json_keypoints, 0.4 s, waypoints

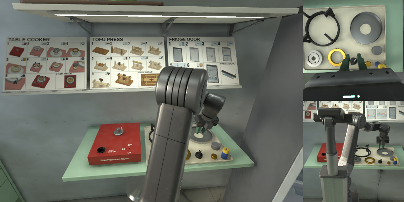R 544 -334 148, 34 2 -94, 6 -100 0, 24. Base. Head -5 24. Camera -77 -9 618, 91 -8 -41, -9 -100 0
{"arm": {"points": [502.7, -336.8, 260.2, 542.7, -312.3, 147.6, 545.4, -355.8, 147.5]}, "base": [0.0, 0.0, 0.000], "head": [-0.086, 0.418]}

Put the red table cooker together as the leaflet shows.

{"arm": {"points": [620.3, -318.2, 170.2, 659.2, -293.0, 57.4, 663.2, -336.4, 57.5]}, "base": [0.0, 0.1, 0.000]}
